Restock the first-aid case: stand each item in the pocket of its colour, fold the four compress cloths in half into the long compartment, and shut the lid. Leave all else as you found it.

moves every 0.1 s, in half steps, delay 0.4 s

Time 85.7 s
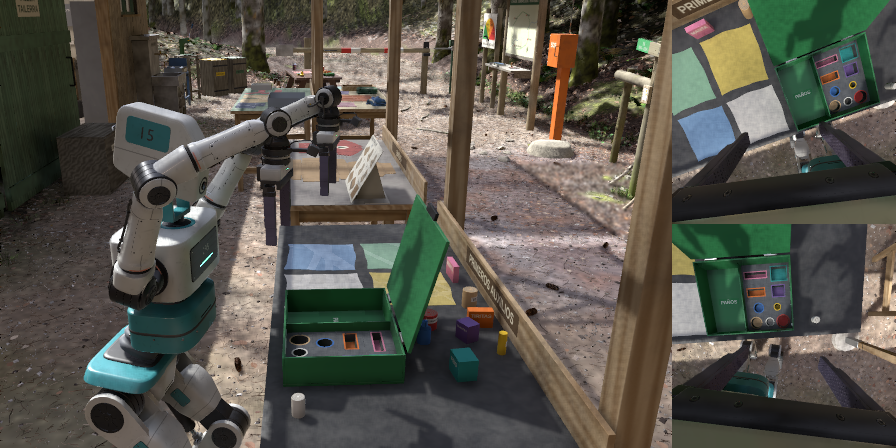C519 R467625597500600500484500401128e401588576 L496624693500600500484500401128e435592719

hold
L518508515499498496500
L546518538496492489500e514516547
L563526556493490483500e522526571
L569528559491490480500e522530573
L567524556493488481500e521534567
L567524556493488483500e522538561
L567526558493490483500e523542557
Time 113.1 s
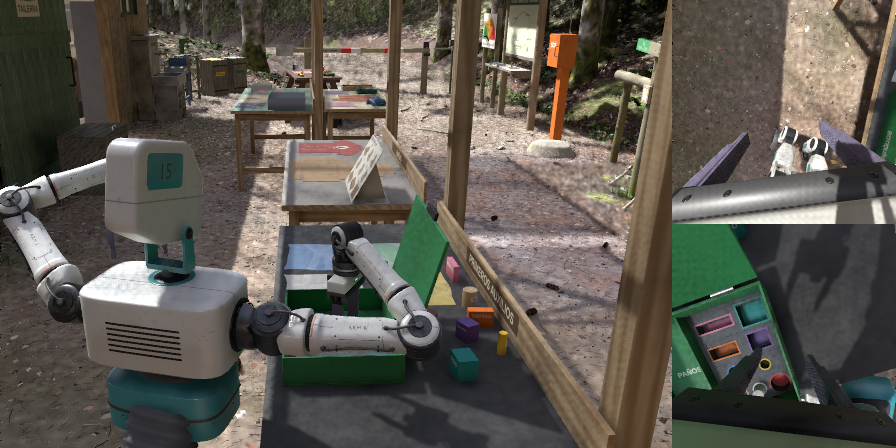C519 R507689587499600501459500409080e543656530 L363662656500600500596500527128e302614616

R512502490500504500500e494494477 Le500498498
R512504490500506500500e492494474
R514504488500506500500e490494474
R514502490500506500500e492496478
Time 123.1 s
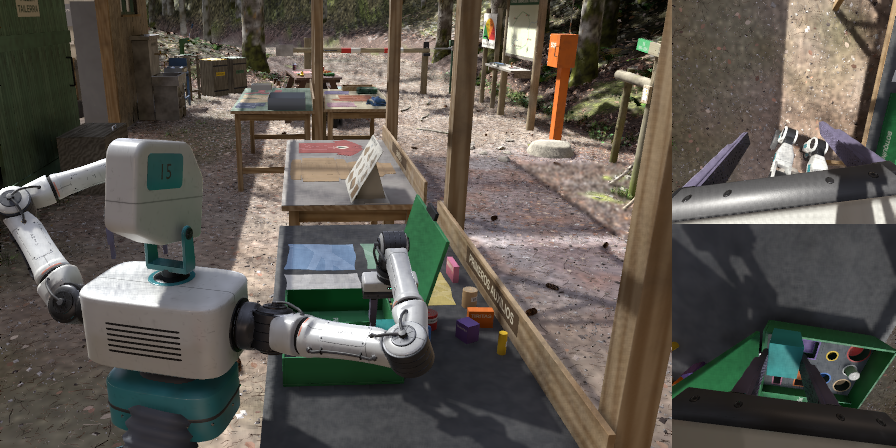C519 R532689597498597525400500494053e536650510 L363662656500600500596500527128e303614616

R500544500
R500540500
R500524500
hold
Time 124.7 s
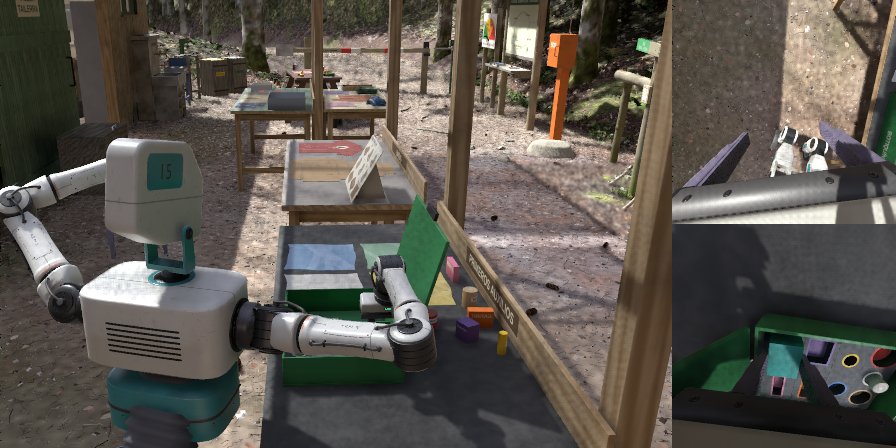C519 R532707604499597526400500495053e537650512 L363662656500600500596500527128e303614616

R500510500
R500508500
R500508500
R500510500
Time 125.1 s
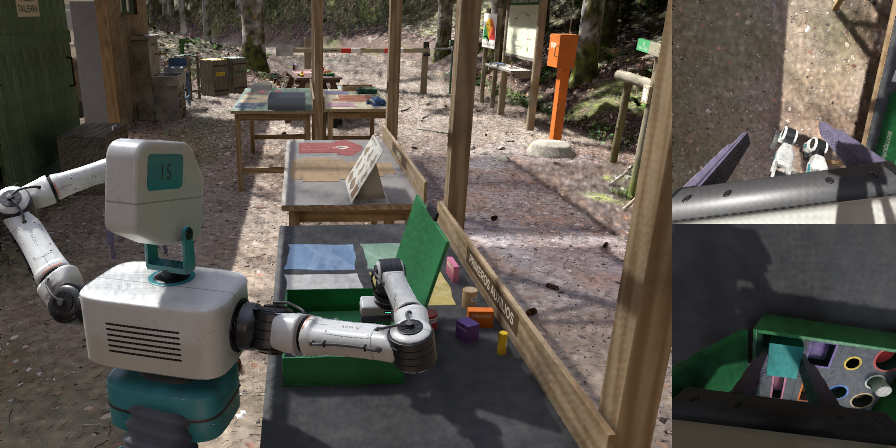C519 R532710604499597526400500495053e537650512 L363662656500600500596500527128e303614616

R500510500
R500500500
hold
hold
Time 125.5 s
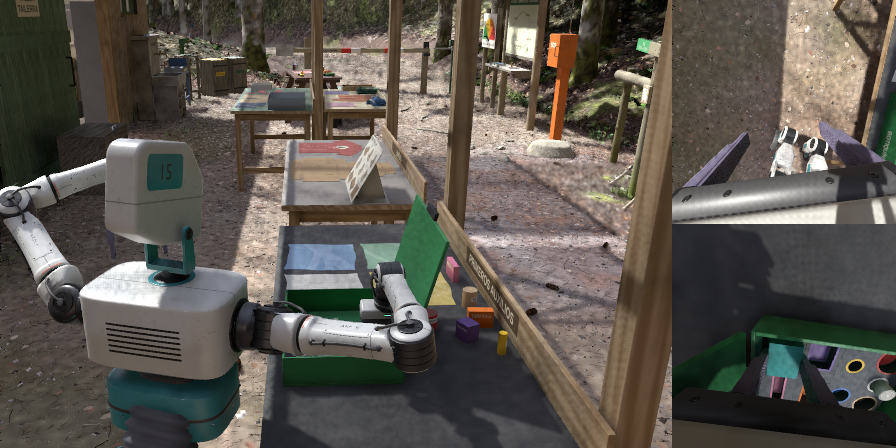C519 R532712604499597526400500495053e537650512 L363662656500600500596500527128e303614616

hold
hold
hold
R500500500500500500505
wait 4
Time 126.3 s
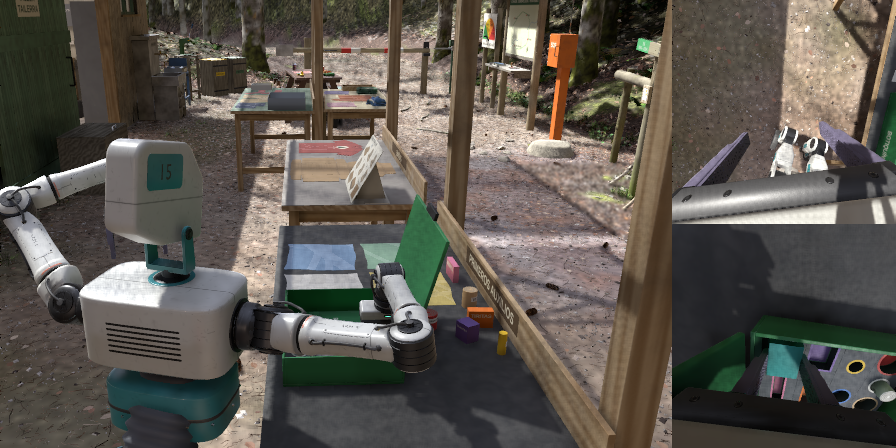C519 R532712604499597526400500495053e537650512 L363662656500600500596500527128e303614616

hold
R500476500
R500452498
R501442496
R502446490
R504454466502502500500
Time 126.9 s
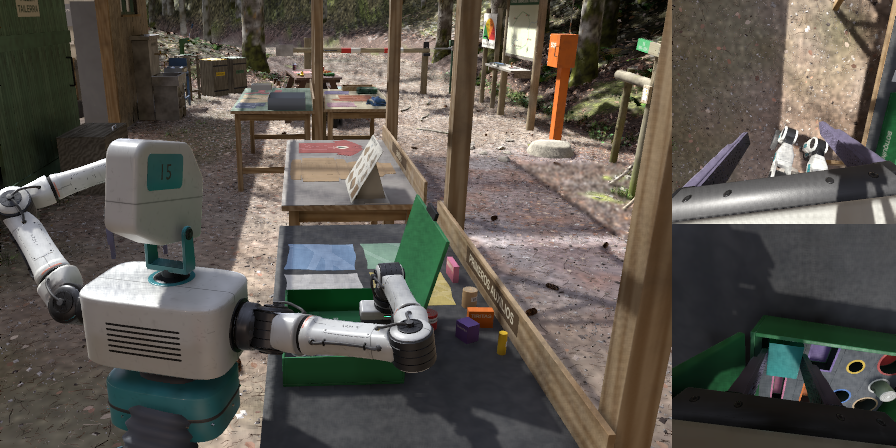C519 R532712604499597526400500495058e537650512 L363662656500600500596500527128e303614616

R508460441504506499500
R511470423504506499500
R513480415504506501500e436494412
R517484412504508503500e431504417
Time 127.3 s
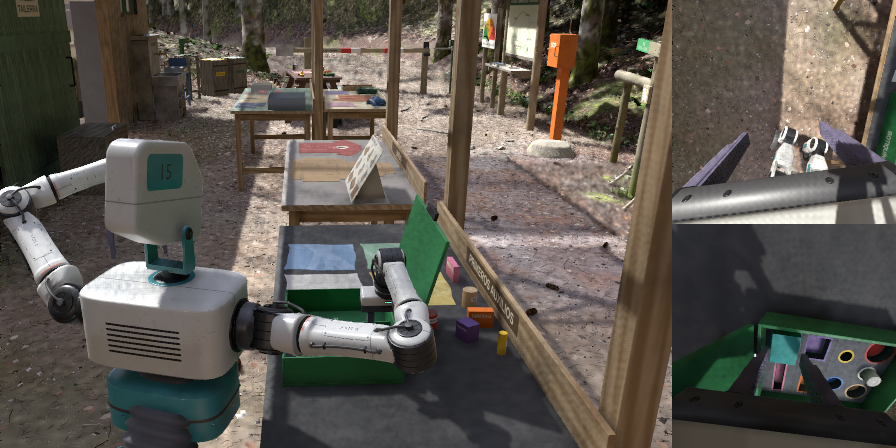C519 R532701603499597526400500495058e537650512 L363662656500600500596500527128e303614616

R528486418504508501500
R553490440506508499500
R577494465510510500500
R591498481510512500500
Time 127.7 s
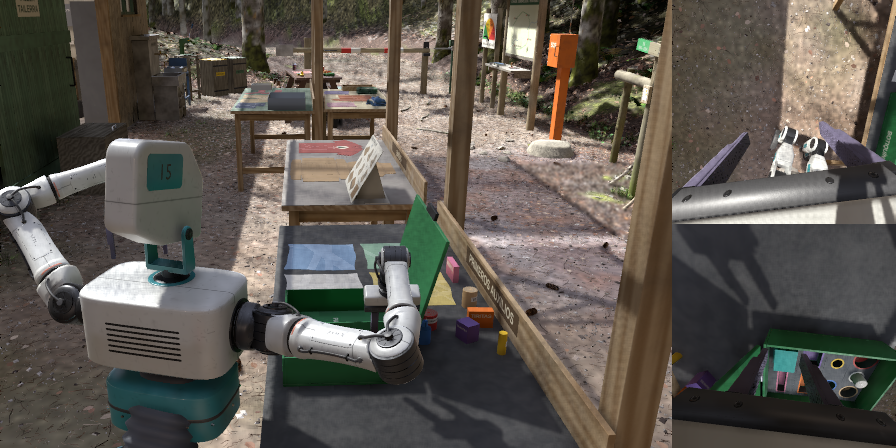C519 R534694588501596529400501500058e526647495 L363662656500600500596500527128e303614616

R595500490511512498500
R597500492511512498500e516514511
R596498494511512498500
R596500498511512498500
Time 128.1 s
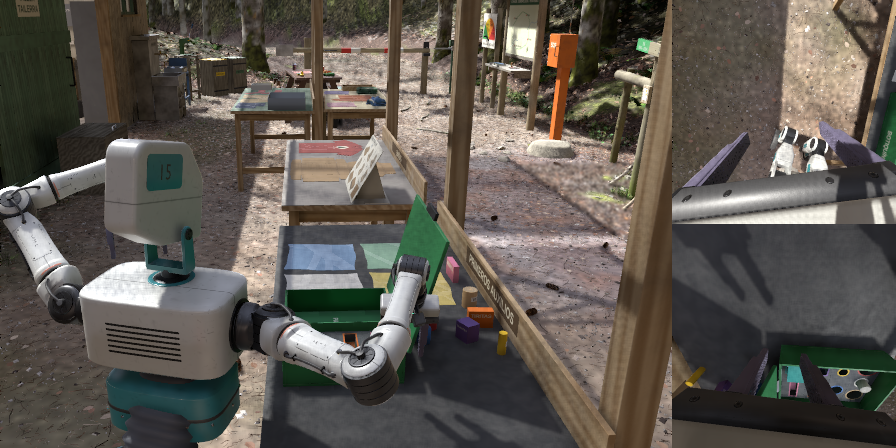C519 R545692574503594535400500507058e515649484 L363662656500600500596500527128e303614616

R592502508509512497497
R582508532509510497500
R571514559507508495500
R560516573505506495497e549510557
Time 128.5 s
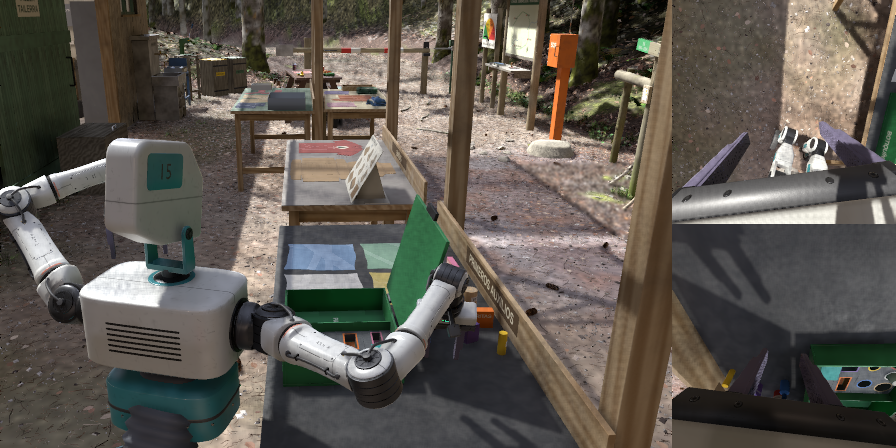C519 R566691572506590543401500515058e517651486 L363662656500600500596500527128e303614616

R555518579507506497500
R553518580507506497500
R553518580507506497497
R553516582507506497500
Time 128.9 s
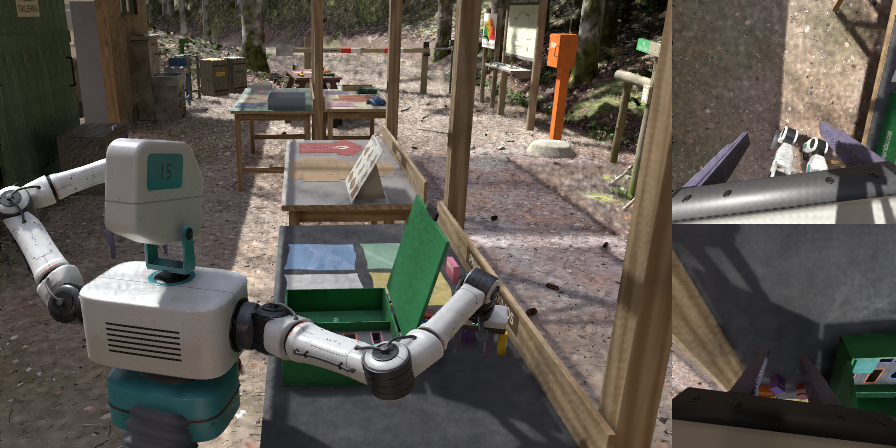C519 R584693578510587548402500522055e526652494 L363662656500600500596500527128e302614616

R553516580507506497497
R551518580507506497500
R551518582507506495497
R553518582505506495500
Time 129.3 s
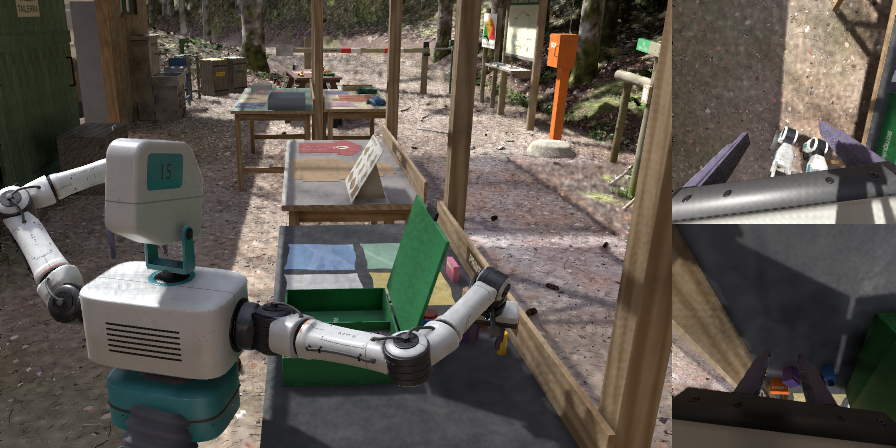C519 R596697594513585551403500526049e535654508 L363662656500600500596500527128e302614616

R550514576505506497500
R528510548504504499500
R509502518
hold
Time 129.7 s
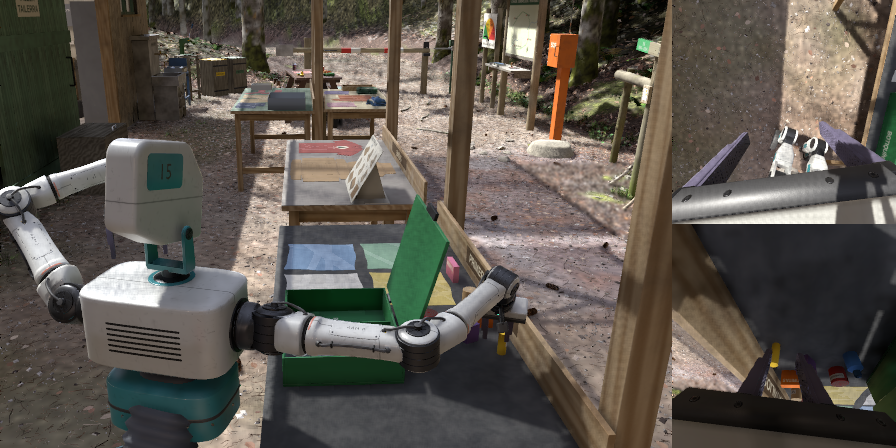C519 R608701611517582554405500530043e542657525 L363662656500600500596500527128e302614616

hold
hold
hold
R503510507
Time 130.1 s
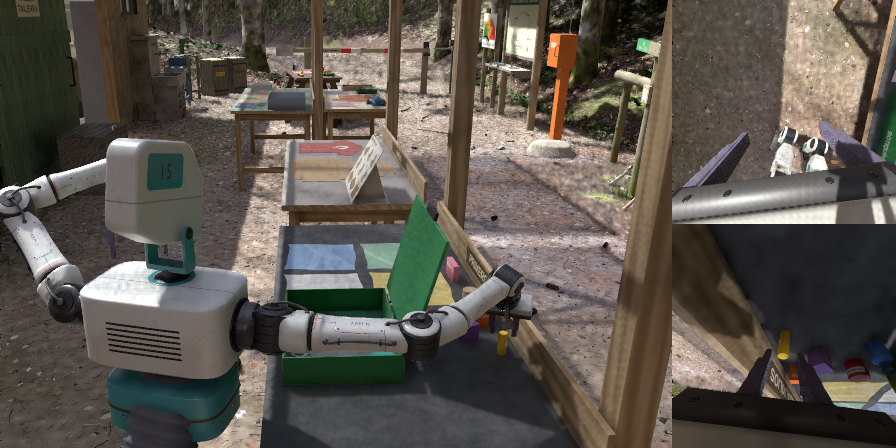C519 R615703622519581556405500532043e544660538 L363662656500600500596500527128e303614616

R506520515
R505526517
R506524515
R506522515
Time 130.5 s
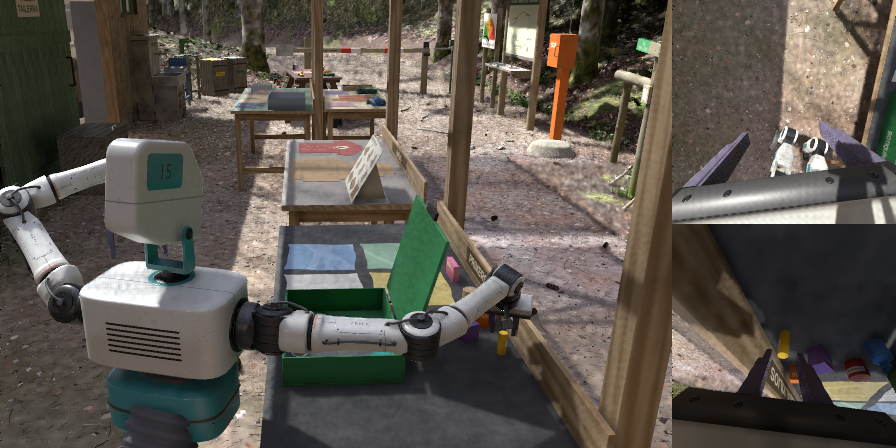C519 R615703622519581556405500533043e544660538 L363662656500600500596500527128e303614616

R507524517
R505524517
R506522515
R503512509
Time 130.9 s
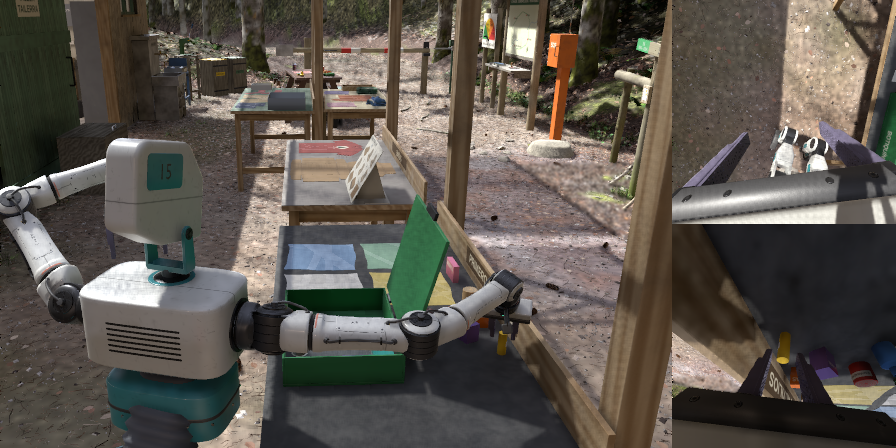C519 R616708625519581556405500532043e545661541 L363662656500600500596500527128e303614616

R502504502
hold
hold
R500500500500500500497
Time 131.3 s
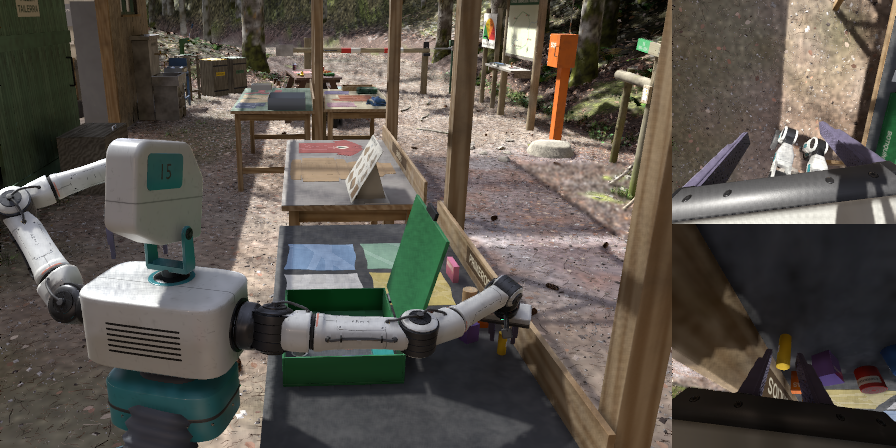C519 R618713629519581556405500532043e545663546 L363662656500600500596500527128e303614616

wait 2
R500500500498500500497
hold
R500500500500500500497
R500500500
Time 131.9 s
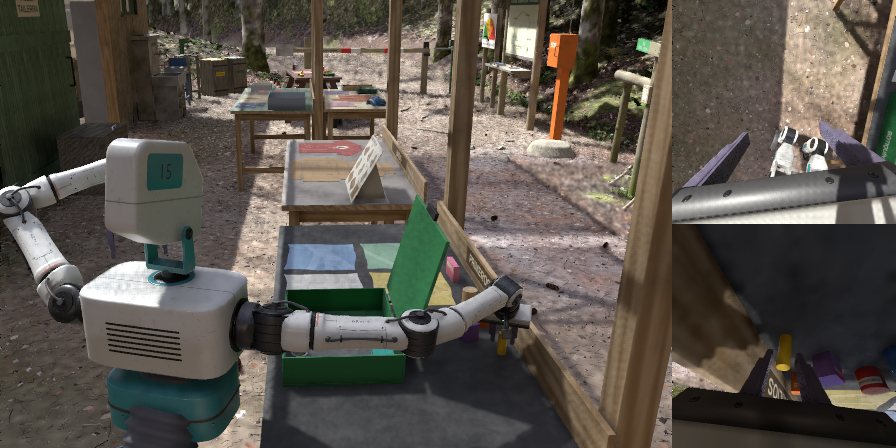C519 R618713629519581556405500532040e544663547 L363662656500600500596500527128e303614616

R500500500500500500497
hold
R500500500500500500497
hold
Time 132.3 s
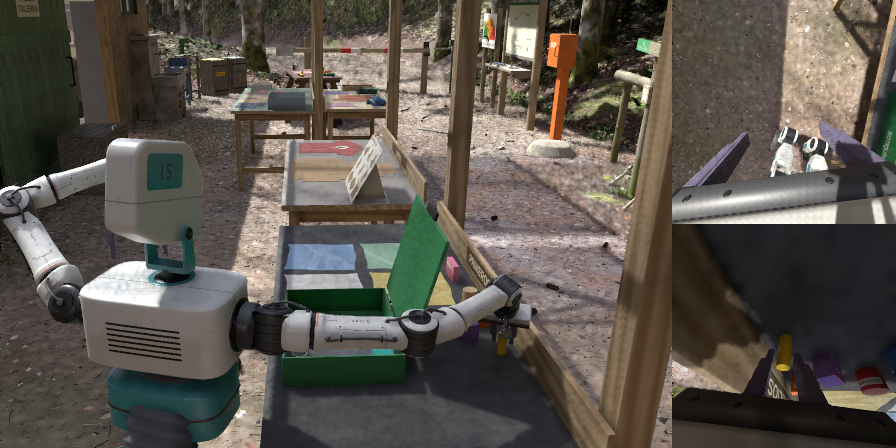C519 R618714629519581555405500532035e544663547 L363662656500600500596500527128e303614616

R500500500500500500497
hold
R500500500500500500497
hold
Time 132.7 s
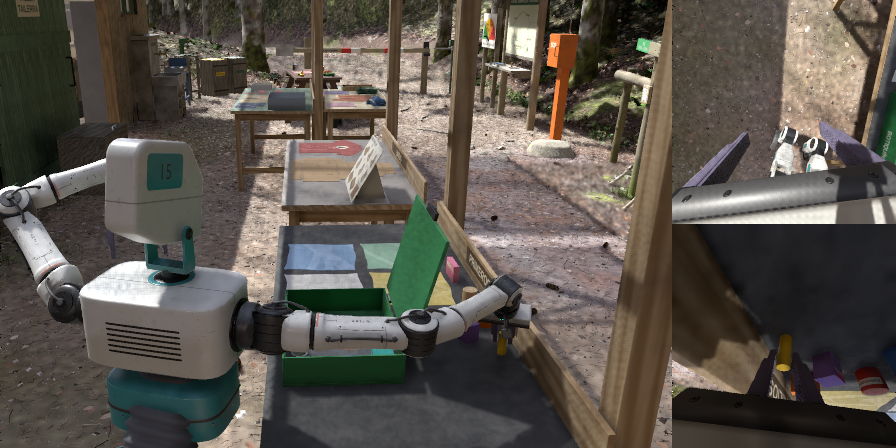C519 R618713629519581555405500532029e544663547 L363662656500600500596500527128e303614616

R500498502500500500497
hold
R500500500
hold
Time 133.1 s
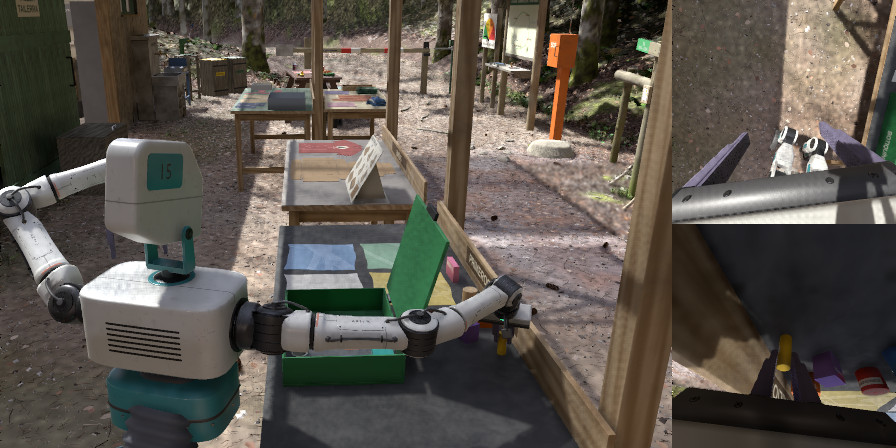C519 R618714629519581555405500532024e544663547 L363662656500600500596500527128e303614616

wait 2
R498480498
R495462493
R481462470
R463474445
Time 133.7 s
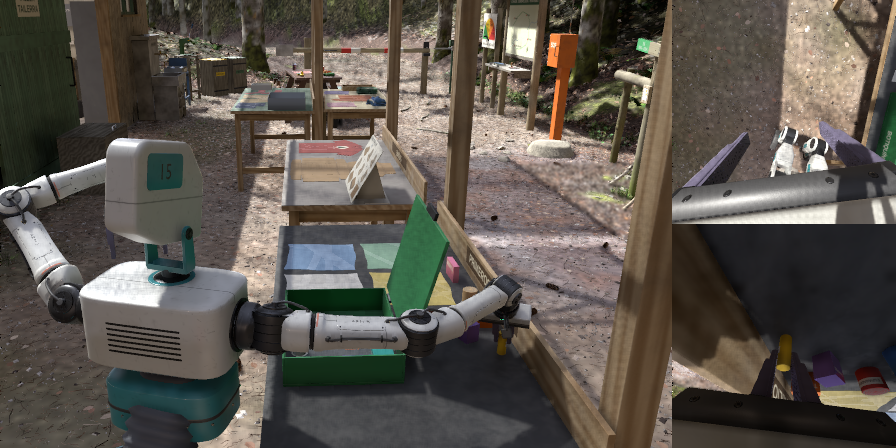C519 R618713629519581555405500532023e544663547 L363662656500600500596500527128e303614616

R451482429
R446488424
R445490421e473478398
R445490421
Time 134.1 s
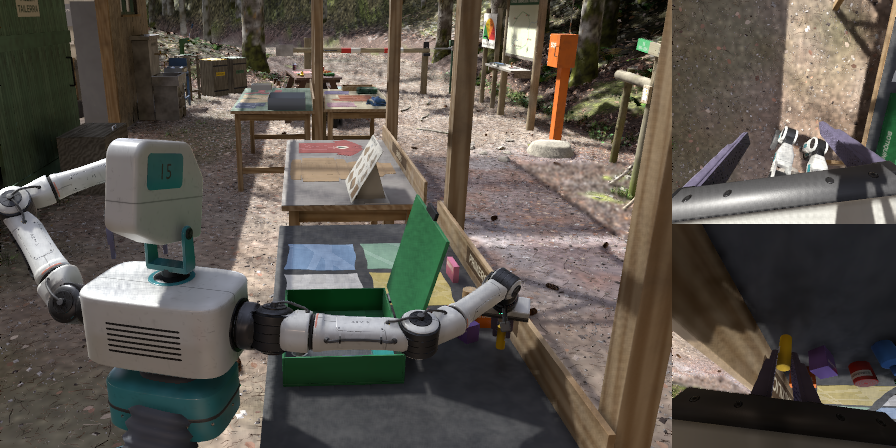C519 R615707625520581555405501533023e545661542 L363662656500600500596500527128e303614616

R445490421
R445490421
R442488423
R439486429500498502500
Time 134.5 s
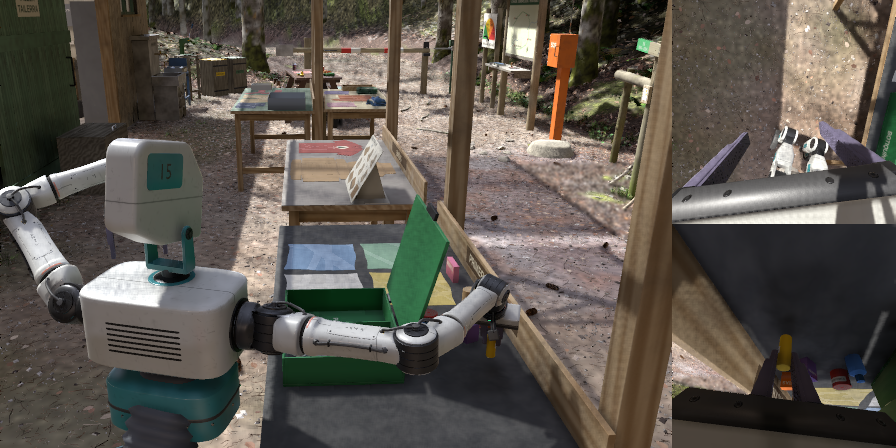C519 R603704608520581555406501533023e540655518 L363662656500600500596500527128e303614616

R429484443500488502500
R416482459500478502500
R407480474500474502500e457510456
R405476484500470502500
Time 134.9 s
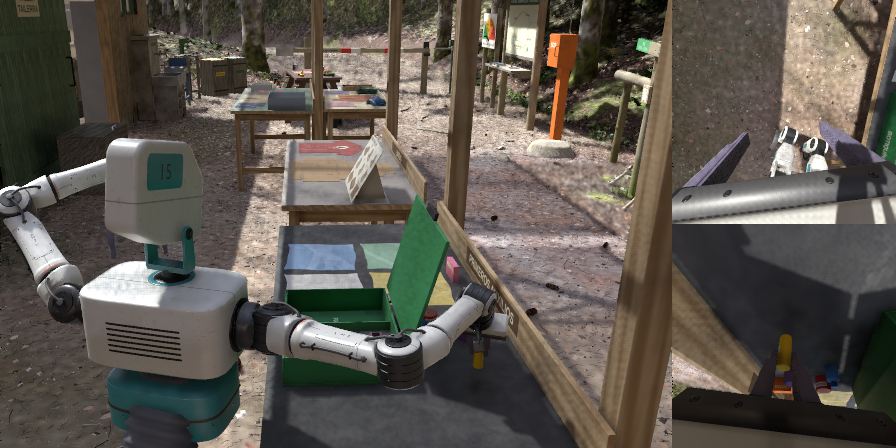C519 R591701591520581555406501533023e530651499 L363662656500600500596500527128e303614616

R405476486500468502500
R403476485500470502500
R403476485500470500500
R403476487502468500500e475516481
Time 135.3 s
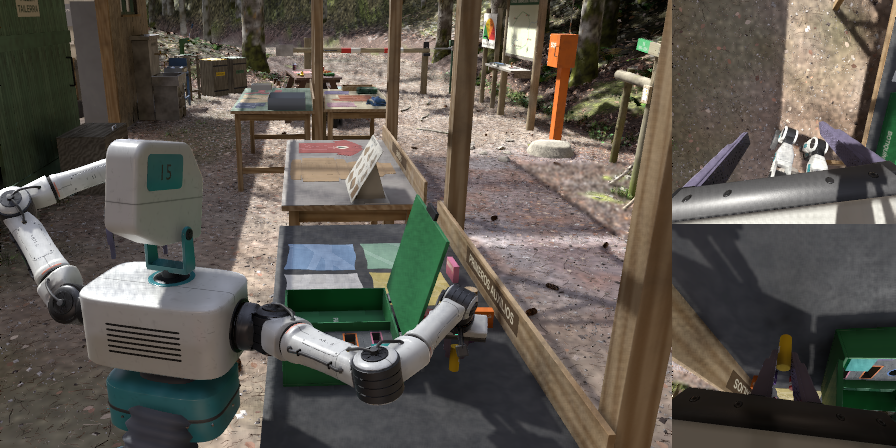C519 R572697583512581558402501518023e518651487 L363662656500600500596500527128e303614616

R404480494502468502500e480520484
R406484502500468502500
R414490518500468502500
R424496531500468502500
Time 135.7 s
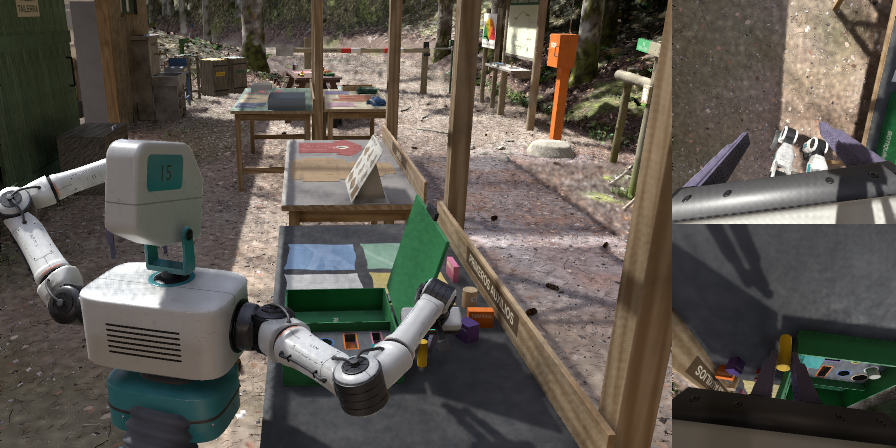C519 R551692580499581559400501496023e511652481 L363662656500600500596500527128e303615616

R430500541500470502500
R431502545500470500500
R431502545502470500500
R432502543502470500500
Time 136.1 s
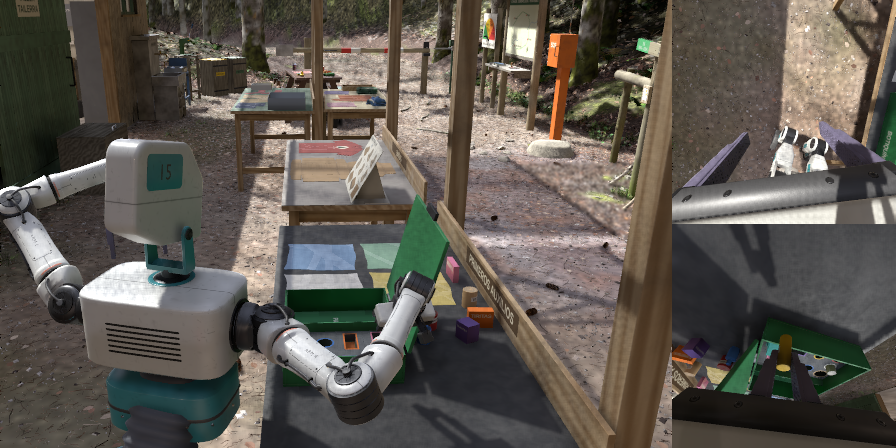C519 R531689582485581557404501473023e508654479 L363662656500600500596500527128e303614616

R432502543500470500500e552504550
R431502545500472502500e555504558
R434502543500472502500e553504560
R436504542502472500500
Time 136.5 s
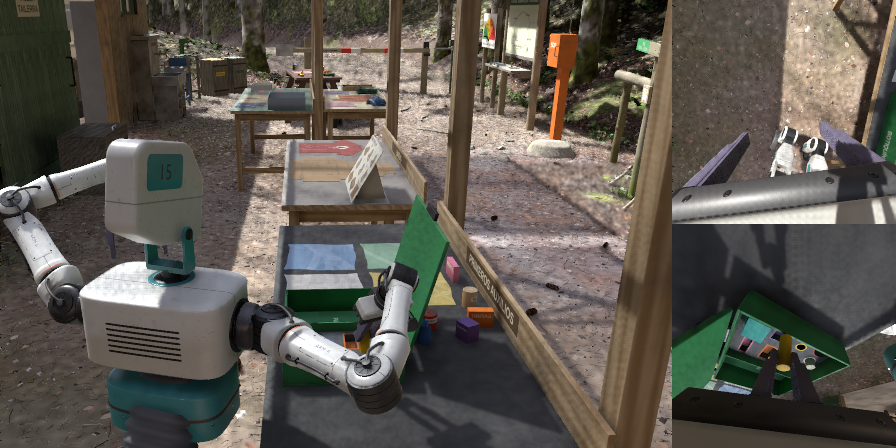C519 R516690592472581552412501452023e517654485 L363662656500600500596500527128e303614616

R445514535502476500500
R459528525500482500500
R478538512500490500500
R493542505
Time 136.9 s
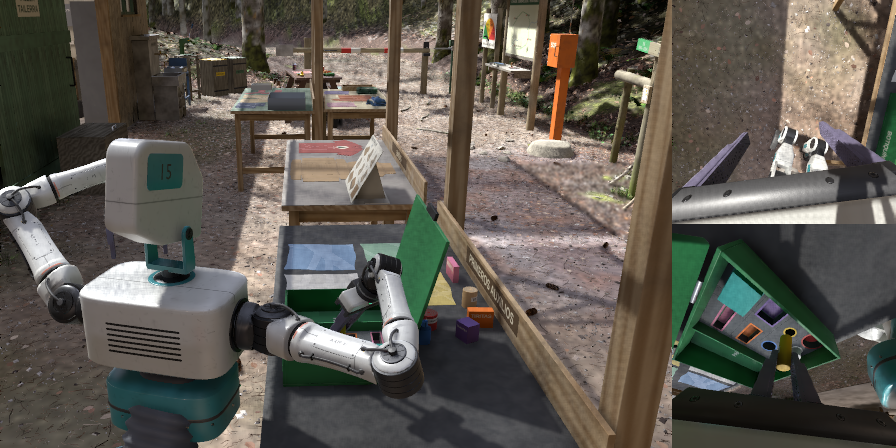C519 R501690602461581544425500434023e529654498 L363662656500600500596500527128e303614616

R500544500
R502542500
R500524500
hold
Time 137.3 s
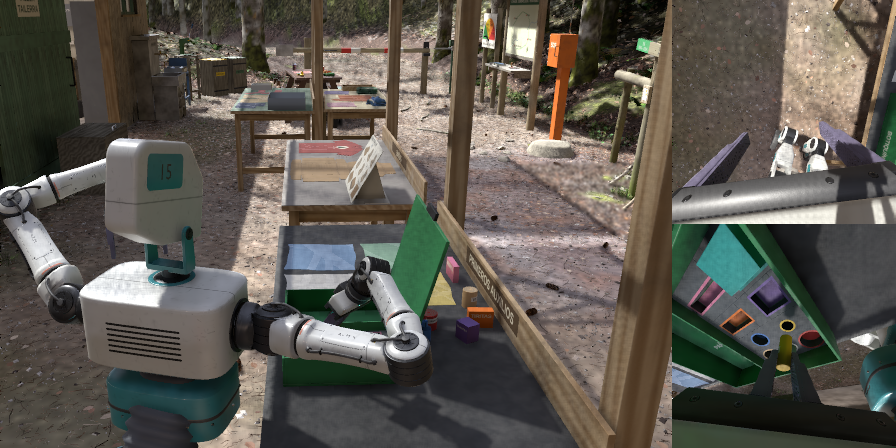C519 R494697607457581539433500425023e535654507 L363662656500600500596500527128e303614616

R500500500
hold
hold
R500504500
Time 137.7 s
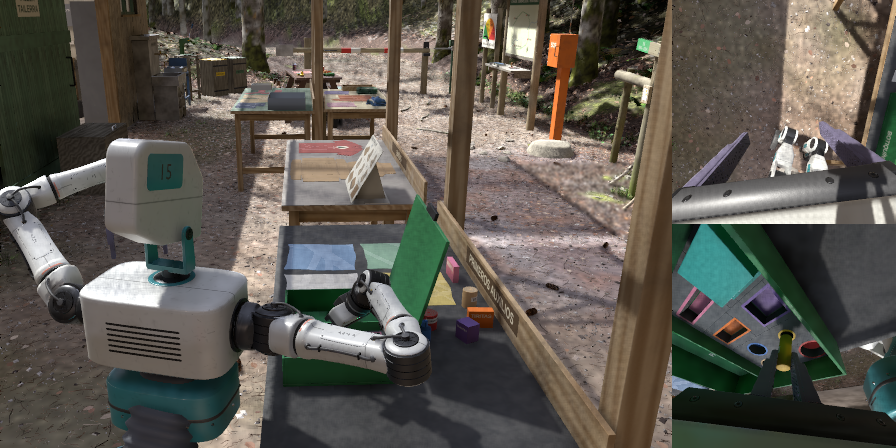C519 R494704607457581540433501426023e534653506 L363662656500600500596500527128e303614616

R500508502
R500512502
R500512500
R500512498
R500510500
R500510500
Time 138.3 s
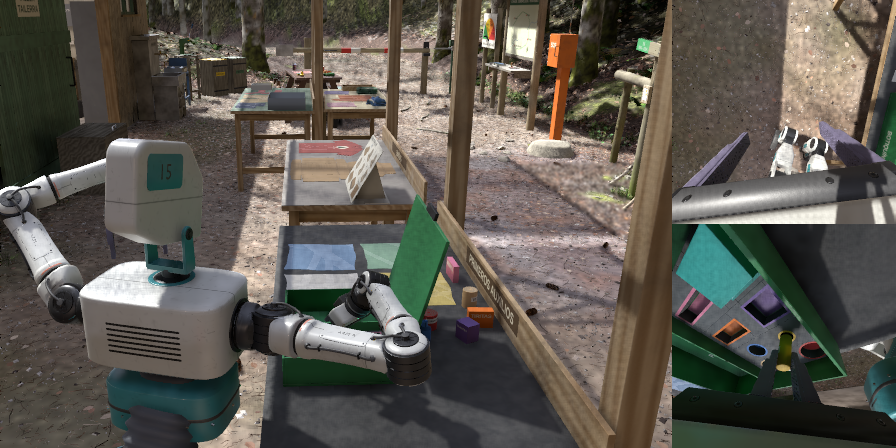C519 R494705607457581540433501426023e534653506 L363662656500600500596500527128e303614616

R500510500
R500512500
R500512500
R500510500
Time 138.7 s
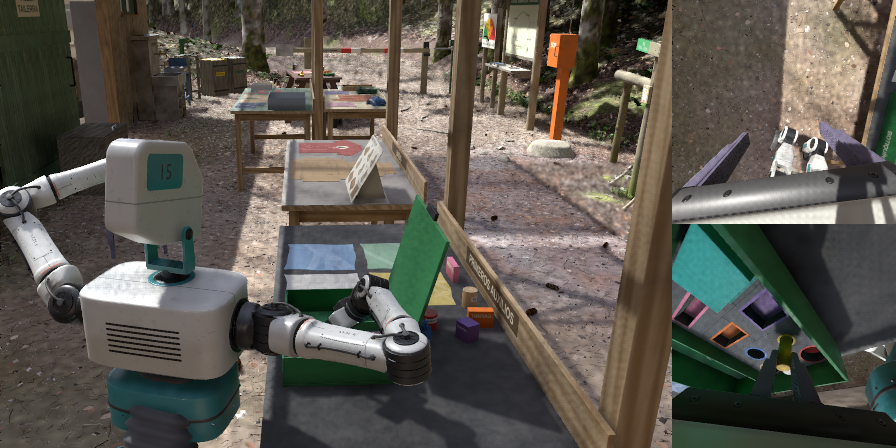C519 R494707607457581540433501426023e534653506 L363662656500600500596500527128e303614616

R500510500
R500512500
R500512500
hold
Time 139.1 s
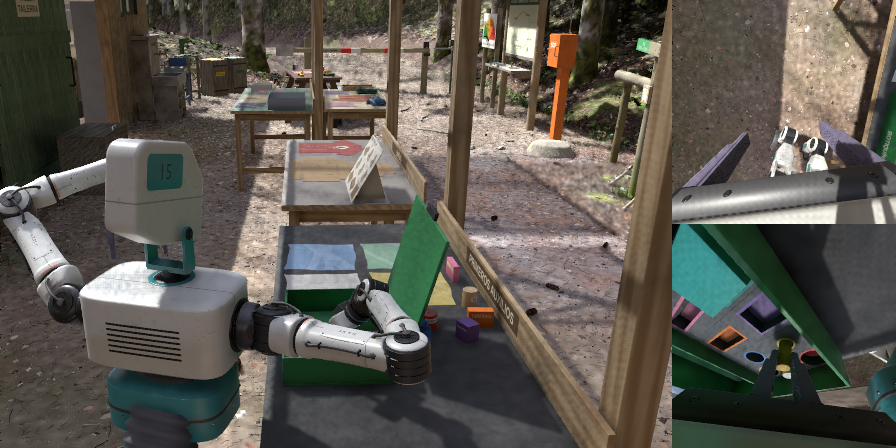C519 R494710607457581540433501426023e534653506 L363662656500600500596500527128e303614616

R500500500
hold
hold
hold
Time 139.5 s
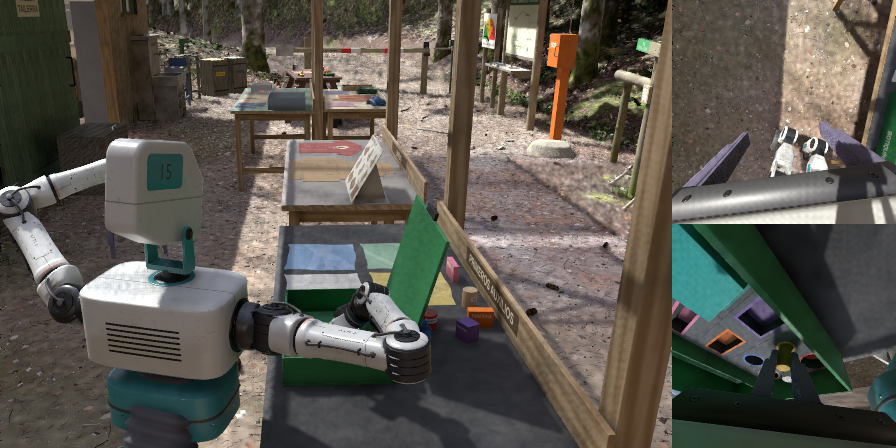C519 R494712607457581540433501426023e534653506 L363662656500600500596500527128e303614616

hold
hold
R500500500500500500513
hold
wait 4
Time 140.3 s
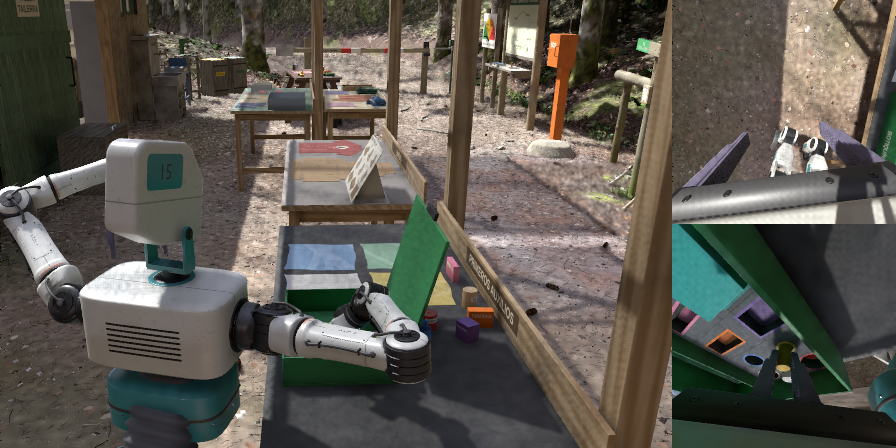C519 R494712607457581540433501426023e534653506 L363662656500600500596500527128e303614616

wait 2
R507474495
R512448490
R515440486
R517444483
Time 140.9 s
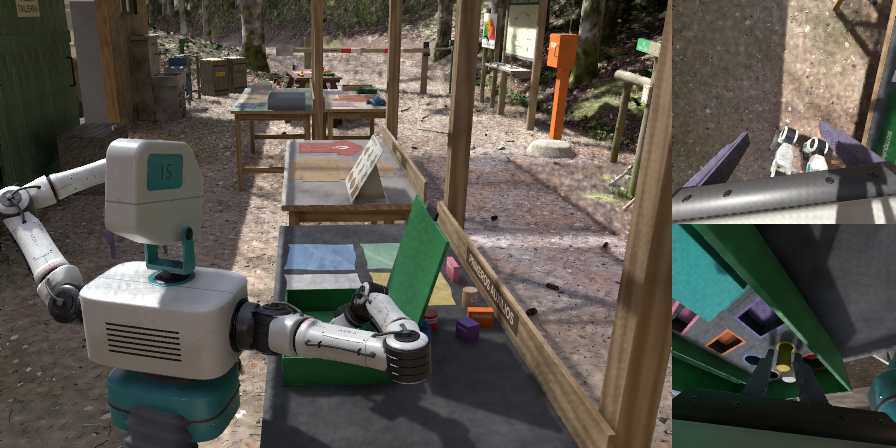C519 R494712607457581540433501426036e534653506 L363662656500600500596500527128e303614616

R533456471502506502500
R550466458502514502500
R560480445502518502500e445504430
R567492441503520505500
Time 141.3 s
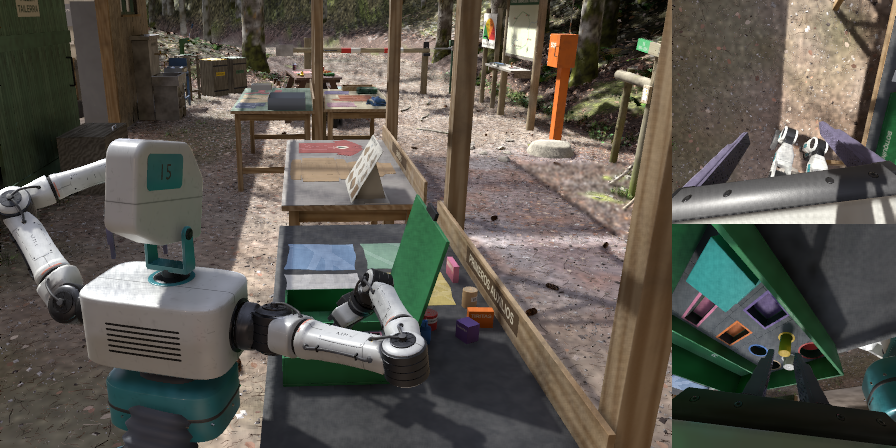C519 R496701604457581540433501426036e533653504 L363662656500600500596500527128e303614616

R567498439503520505500
R570498437502520502500
R570498437502520502500
R569498439502520502500
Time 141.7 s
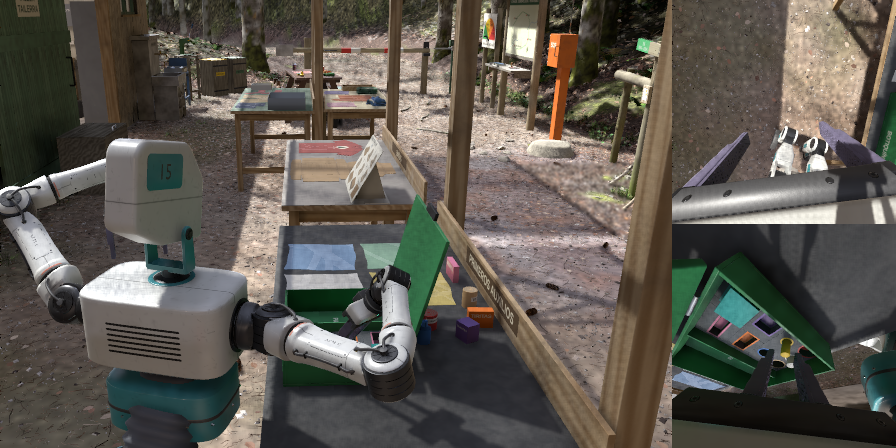C519 R508695594460580546425501434036e524652492 L363662656500600500596500527128e303614616

R576500450504518503500e473512481
R581502463504516503500e496514497
R588508483506510503500
R591510500508506503500
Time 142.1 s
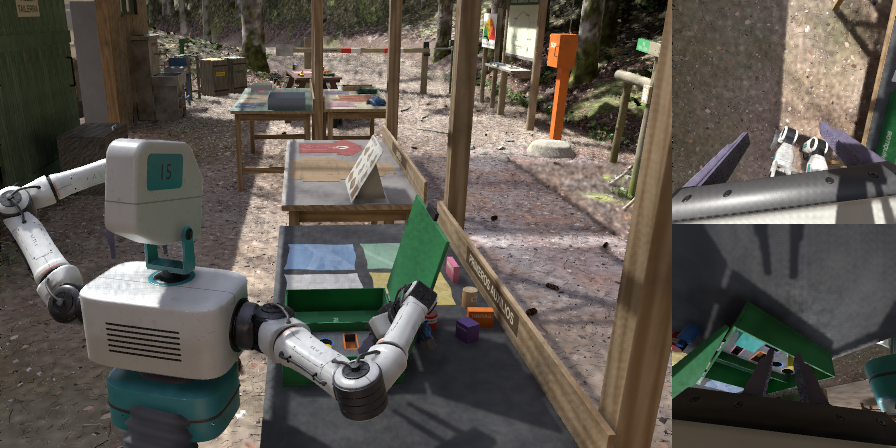C519 R523694580466577554416500446036e511654481 L363662656500600500596500527128e303614616

R592512508508506503500
R592512510508506503500
R592512510510506504500
R591512512510506504500
